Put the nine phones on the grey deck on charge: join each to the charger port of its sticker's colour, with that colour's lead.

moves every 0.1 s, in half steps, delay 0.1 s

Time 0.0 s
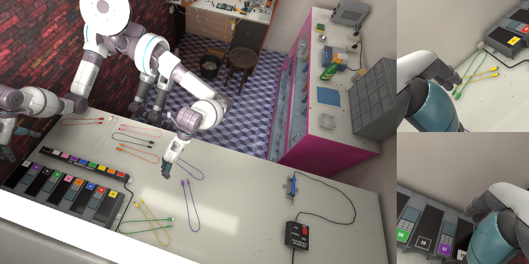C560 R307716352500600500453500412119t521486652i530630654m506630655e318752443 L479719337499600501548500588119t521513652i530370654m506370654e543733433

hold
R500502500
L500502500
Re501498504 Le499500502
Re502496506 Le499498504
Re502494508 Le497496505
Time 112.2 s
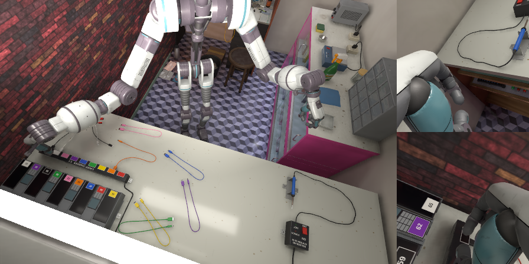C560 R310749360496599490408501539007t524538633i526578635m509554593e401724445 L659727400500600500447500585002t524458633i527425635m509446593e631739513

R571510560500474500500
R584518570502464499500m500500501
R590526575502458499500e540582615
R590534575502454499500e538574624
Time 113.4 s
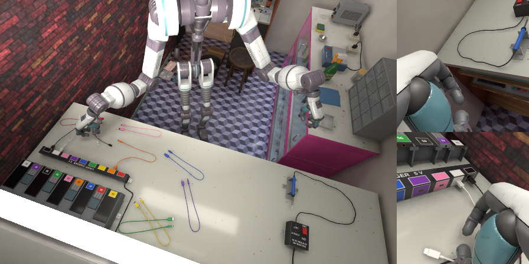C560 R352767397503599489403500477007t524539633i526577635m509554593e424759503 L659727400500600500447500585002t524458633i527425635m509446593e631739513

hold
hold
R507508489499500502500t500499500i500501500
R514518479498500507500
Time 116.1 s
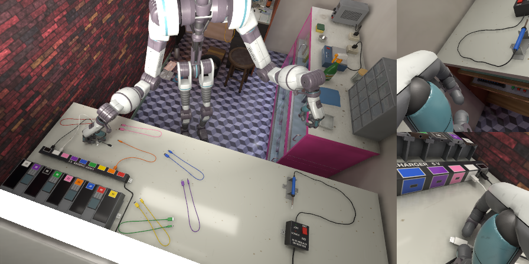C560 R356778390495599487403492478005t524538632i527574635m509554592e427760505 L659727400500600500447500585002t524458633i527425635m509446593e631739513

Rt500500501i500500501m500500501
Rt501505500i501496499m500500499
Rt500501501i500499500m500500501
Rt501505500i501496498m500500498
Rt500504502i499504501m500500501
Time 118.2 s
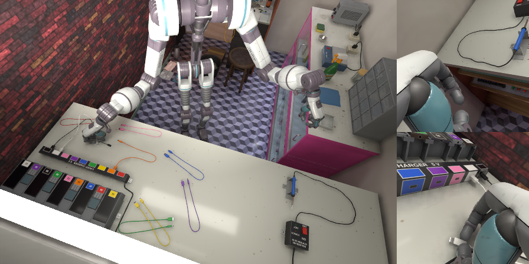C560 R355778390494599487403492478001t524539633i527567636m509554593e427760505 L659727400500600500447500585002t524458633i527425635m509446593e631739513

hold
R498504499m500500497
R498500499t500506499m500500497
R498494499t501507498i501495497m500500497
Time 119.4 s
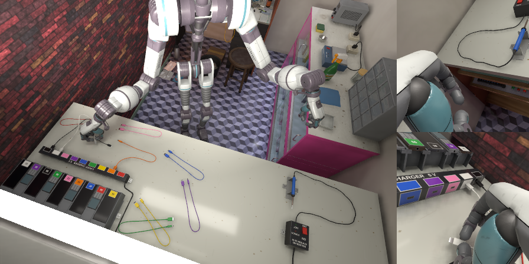C560 R355771390494599487403492478000t524541633i528567636m509555583e425760503 L659727400500600500447500585002t524458633i527425635m509446593e631739513

R498528499506500486500t501511495i501489494m500501498
R498534499506500486500
R498530499m500500498e496500499
R500520500t501505498i501495497m500499500
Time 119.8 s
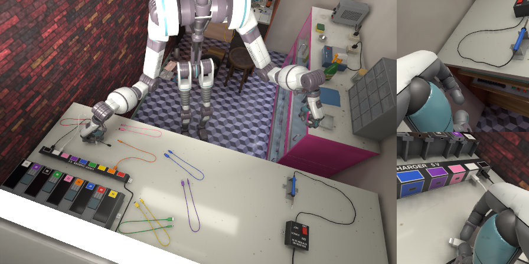C560 R355776390503599490402500478000t523541634i527568637m509555581e425760501 L659727400500600500447500585002t524458633i527425635m509446593e631739513

Rt501500500i501500500m500499501
R501502502499500498500t500499500i500501500
hold
R500502500t500498500i500502500
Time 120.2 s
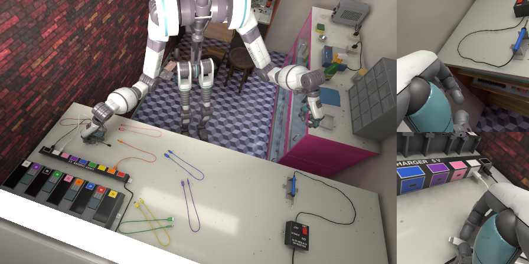C560 R355778390503599490402501478000t524541634i528568637m509554582e425760501 L659727400500600500447500585002t524458633i527425635m509446593e631739513

Rt500497500i500503500
Rt500493500i499507499m500500502
Ri498508499m500500506
Rt500498500i499506499m500500508
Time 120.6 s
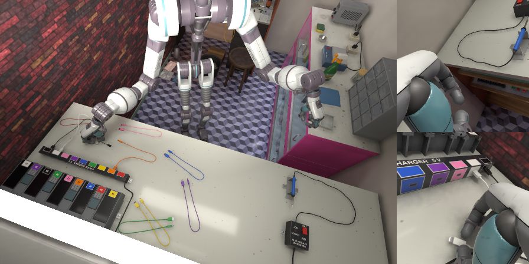C560 R355778390503599490402501478007t524536633i527573636m509554583e425760501 L659727400500600500447500585002t524458633i527425635m509446593e631739513

Rt501502500m500500507
R501488502t500504500m500500505
R499472504t500503500
R495462512
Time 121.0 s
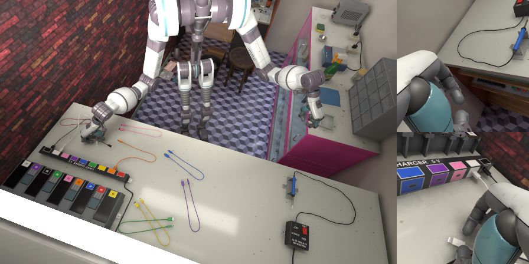C560 R355776390503599490402501478008t524537633i526578635m509554592e425760501 L659727400500600500447500585002t524458633i527425635m509446593e631740513

R492462521
R491470524
R492476521
R493486512
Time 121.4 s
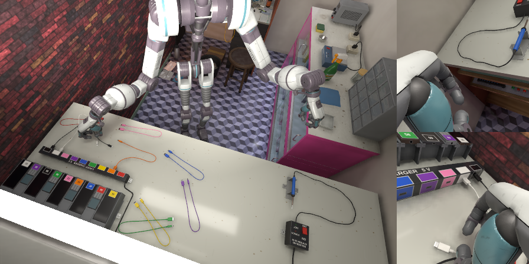C560 R354769394503599490402501478007t524538633i526578635m509554592e423759502 L659727400500600500447500585002t524458633i527425635m509446593e631739513

R497496505
hold
hold
R503510491500502500500
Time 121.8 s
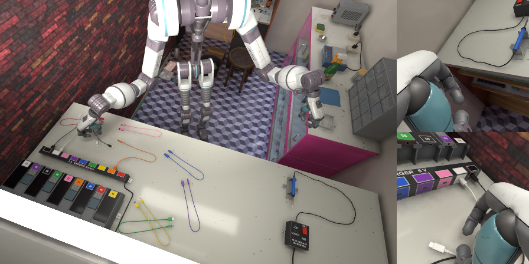C560 R353768395503599490402501478007t524538633i526578635m509554592e422759503 L659727400500600500447500585002t524458633i527425635m509446593e631740513

R507520483502504499500
R512530478502506499500
R512532478500506500500
R508532485
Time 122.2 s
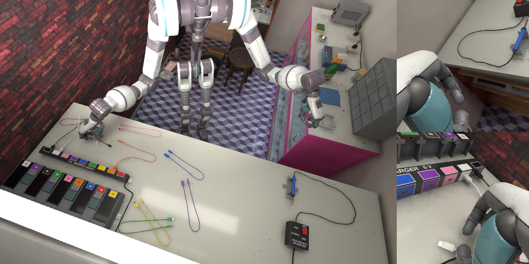C560 R355773391503599490402502482007t524538633i526578635m509554592e425760499 L659727400500600500447500585002t524458633i527425635m509446593e631739513

R505528490e503500503
R501522496
R498514499
R496510499
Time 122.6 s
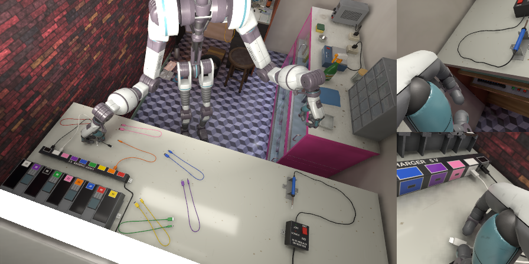C560 R356778390503599490402501482007t524538633i526578635m509554592e426760500 L659727400500600500447500585002t524458633i527425635m509446593e631739513

R493504498
R489504497
R489506497
R496510499t501502500
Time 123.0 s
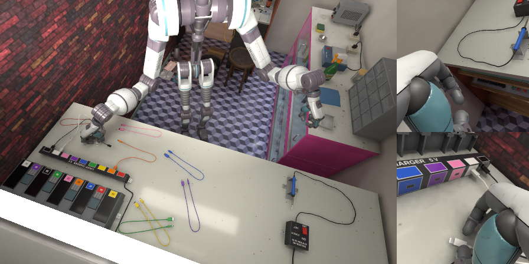C560 R354778389503599490402501482008t524537634i526578635m509554592e425759499 L659727400500600500447500585002t524458633i527425635m509446593e631739513

R501512502
Rt501504499
hold
Rt500503500
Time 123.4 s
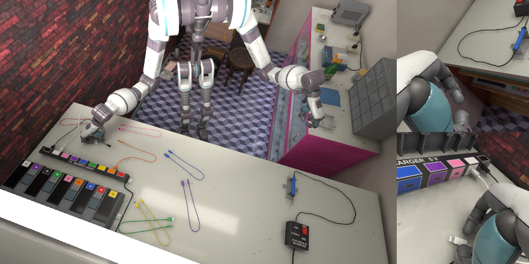C560 R355778390503599490402502482007t524538633i526578635m509554592e425759499 L659728400500600500447500585002t524458633i527425635m509446593e631739513

hold
Rt500500501i500498500
Rt500501500i500499500
Rt500504499i500496498m500500498
Rt501509497i502492496m500499496
Rt501512496i502490496
Rt501511496m500500496
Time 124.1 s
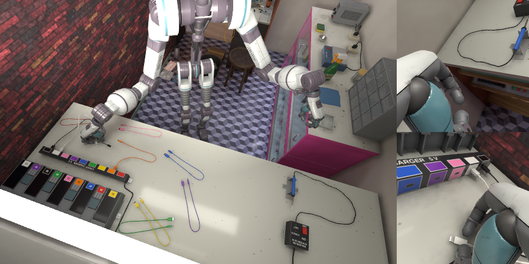C560 R355779390504599490402502482004t524539632i527573633m509554590e425759499 L659727400500600500447500585002t524458633i527425635m509446593e631739513

Rt501508498m500500496
Rm500500496
Rt500507499i500496499m500500496
R498508499t500505499i500497499m500500496
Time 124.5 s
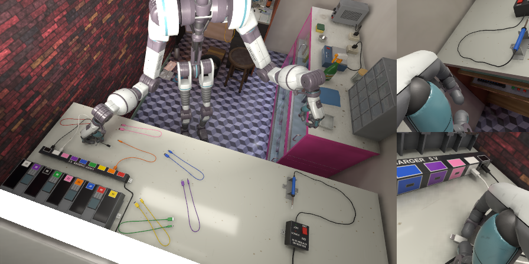C560 R355779390503599490402501482000t525543631i528571633m509553585e425760500 L659727400500600500447500585002t524458633i527425635m509446593e631739513

Rt500504500i500498500m500500496
Rt500503500i500499500m500501497
Rt500502501i500500501
Rt500501501m500501501
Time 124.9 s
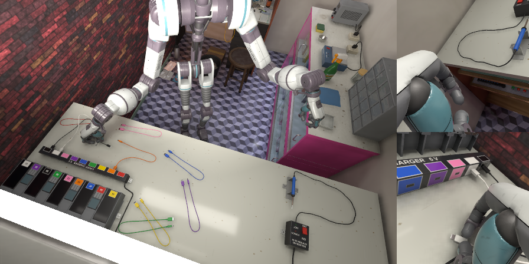C560 R355779390503599490402501482000t524543632i527571634m509554580e425760500 L659727400500600500447500585002t524458633i527425635m509446593e631739513

Rm500500503
Rm500500505
Rt500503500i500499500m500500505
hold
R498506501m500500502
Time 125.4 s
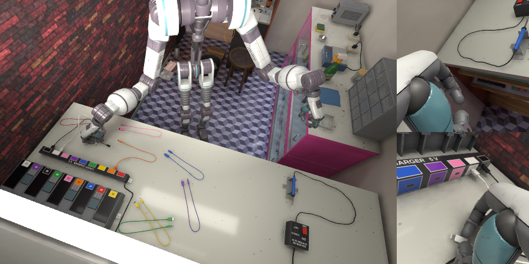C560 R355779389503599490402501482000t524543632i527571634m509554585e425760500 L659727400500600500447500585002t524458633i527425635m509446593e631739513

R498504501
R498500499i500498499
R498492499
R498472501
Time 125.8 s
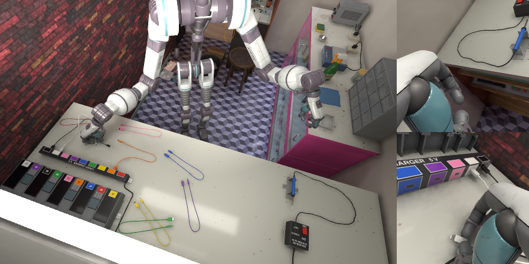C560 R355778389503599490402501482000t524544632i527571635m509554587e425760499 L659727400500600500447500585002t524458633i527425635m509446593e631739513

R500456500t501504499i501497499
R500468500
R500488500t501505498i501496498m500500499
R500500500t501505498i501495498
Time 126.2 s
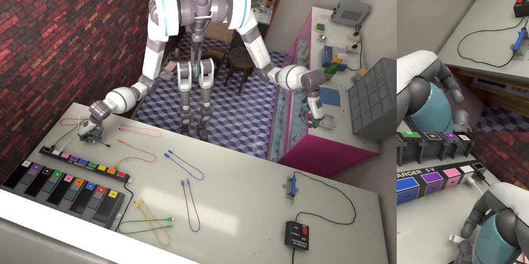C560 R354772390503599490402501482000t524544633i528571635m509554587e424759498 L659727400500600500447500585002t524458633i527425635m509446593e631739513

R500500500t501506498i501494498m500500498
Ri501494497m500500498
R490488501500502500500t501508497i501493497
R475470501i501492496m500500498
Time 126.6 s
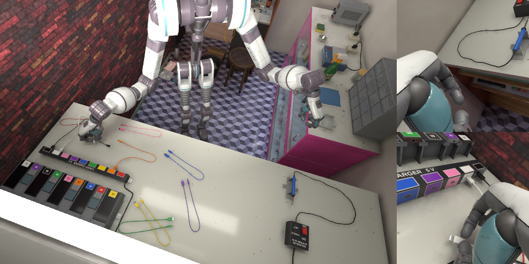C560 R354772390503599490402501482000t524544633i528571635m509554584e424759498 L659727400500600500447500585002t524458633i527425635m509446593e631739513

R452454500500508500500t501509496
R430444503499514498500t501510495i501491495m500501498e451476463
R409444503499520498500
R396450501500524500500t502511495i502490495m500501498
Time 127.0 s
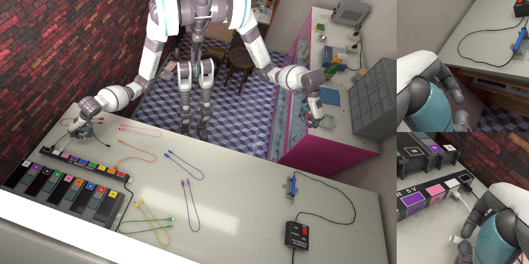C560 R342761390503599489401502489000t524544633i527571636m509555582e418756492 L659727400500600500447500585002t524458633i527425635m509446593e631739513

R392464495500528500500
R388478488500530500500t502512494i502489494m500500498
R387492478501532502500e445450437
R386502470499532502500e445444435
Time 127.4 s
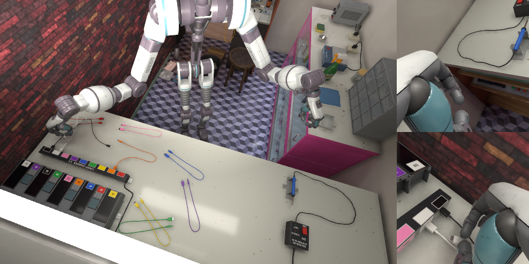C560 R319754388502599489401503510000t524545633i528571636m509556580e407748479 L659727400500600500447500585002t524458633i527425635m509446593e631739513

R390512461499530502500
R395518451499528502500
R412522437499524502500
R435524426499520502500
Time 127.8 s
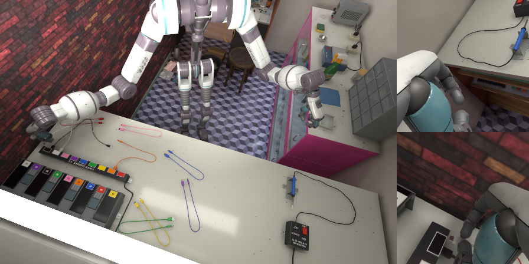C560 R296757378500599488405504532000t524545633i528571636m509556580e395734463 L659727400500600500447500585002t524458633i527425635m509446593e631739513

R458526425499514504500
R471522433499508504500
R480516450
R488510462
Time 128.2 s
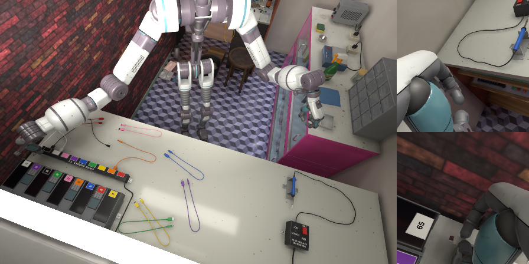C560 R286762363498599489408503540000t524545633i528571636m509556580e389714445 L659727400500600500447500585002t524458633i527425635m509446593e631739513

R493508477
hold
L500500500
hold
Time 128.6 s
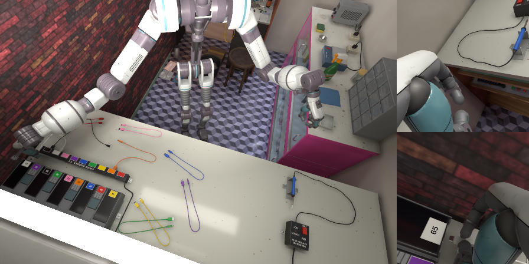C560 R285763360498599489408502540000t524545633i528571636m509556580e388711443 L659727400500600500447500585002t524458633i527425635m509446593e631739513

hold
hold
R502502499
hold
hold
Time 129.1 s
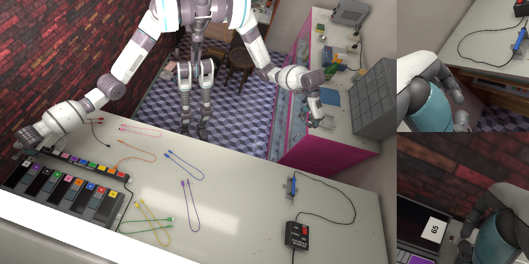C560 R286763360498599488408502540000t524545633i528571636m509556580e388711443 L659727400500600500447500585002t524458633i527425635m509446593e631739513

hold
R497500497494502495500
R494500494491504490500
R493498492t502512494i501488493m500500499
hold
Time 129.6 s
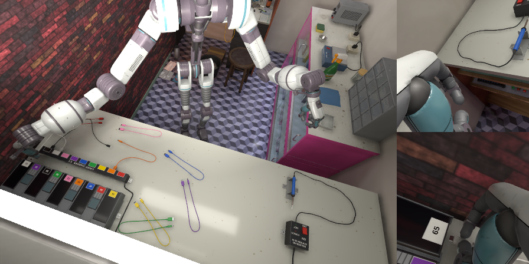C560 R285763359501599485409507541000t524545633i528571636m509556580e387710442 L659727400500600500447500585002t524458633i527425635m509446593e631739513

R499500498500500500500
hold
hold
hold
hold
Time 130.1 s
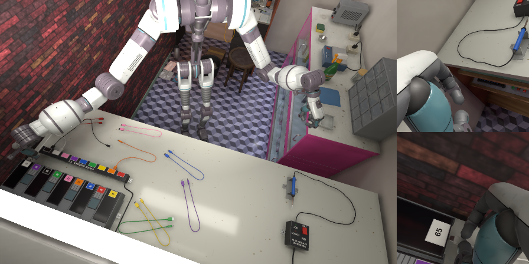C560 R285763358502599484409508541000t524544634i527571636m509555579e387708441 L659727400500600500447500585002t524458633i527425635m509446593e631739513

hold
R499498498499496502500
R499498498497492505500
R499500498497494505500
R499500496
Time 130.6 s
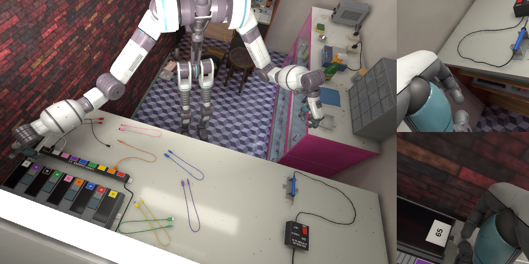C560 R285763358500599483408506538000t524544634i527571636m509555579e387710442 L659727400500600500447500585002t524458633i527425635m509446593e631739513

R500500494
R500500494
hold
R499500496
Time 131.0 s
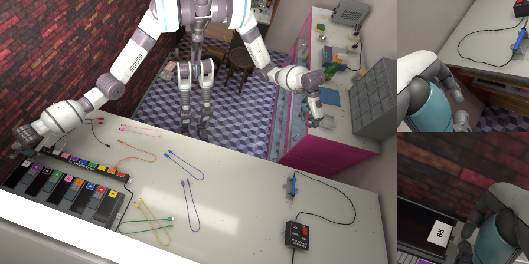C560 R284763357499598483408506538000t524544634i527571636m509555579e388710443 L659727400500600500447500585002t524458633i527425635m509446593e631739513

hold
hold
R499502496496500495500t503514492i503486492
R500502492493500492500t504518490i504483490
